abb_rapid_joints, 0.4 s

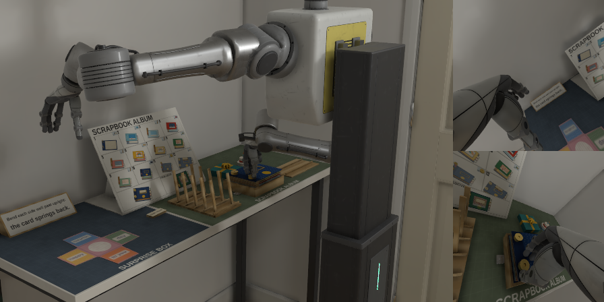R joints -9 18 -38 120 -27 -92 72, 413 -230 80, 0 -1 -100, 80 -60 0, 30, tips 15 28 134, 25 74 135, 7 74 135, -11 46 63. L joints 26 87 -36 126 51 -58 57, 573 420 339, 0 0 -100, -100 0 0, 104, tips 9 10 133, 25 -112 135, 6 -113 135, -11 -113 131. Torso joints 889. Base. Camera -759 1417 766, 59 -76 -29, -79 -62 0
T_ROB_R: MoveAbsJ [-9.0,17.9,-37.7,120.5,-27.2,-92.0,71.7], vmax, fine, tool0;
T_ROB_R: g_MoveTo 29.6;
T_ROB_R: Set_thumb [14.9,28.3,134.1];
T_ROB_R: Set_index [25.3,74.0,135.2];
T_ROB_R: Set_middle [6.6,74.2,135.2];
T_ROB_R: Set_ring [-10.6,45.6,62.8];
T_ROB_L: MoveAbsJ [26.3,86.6,-36.4,126.4,51.0,-58.0,57.0], vmax, fine, tool0;
T_ROB_L: g_MoveTo 103.7;
T_ROB_L: Set_thumb [8.8,9.9,133.1];
T_ROB_L: Set_index [24.9,-112.5,134.8];
T_ROB_L: Set_middle [6.5,-112.6,135.3];
T_ROB_L: Set_ring [-11.4,-113.1,131.3];
Set_torso [888.7];
Set_base [0.0,0.0,0.0];

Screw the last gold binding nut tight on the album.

T_ROB_R: MoveAbsJ [-5.7,45.6,-43.7,127.7,2.2,-60.1,43.5], vmax, fine, tool0;
T_ROB_R: g_MoveTo 29.9;
T_ROB_R: Set_thumb [14.9,27.6,134.1];
T_ROB_R: Set_index [25.4,73.7,135.2];
T_ROB_R: Set_middle [6.6,73.9,135.2];
T_ROB_R: Set_ring [-10.6,44.1,70.2];
T_ROB_L: MoveAbsJ [26.3,86.5,-36.5,126.1,51.1,-57.8,56.8], vmax, fine, tool0;
Set_base [-0.1,0.0,0.0];
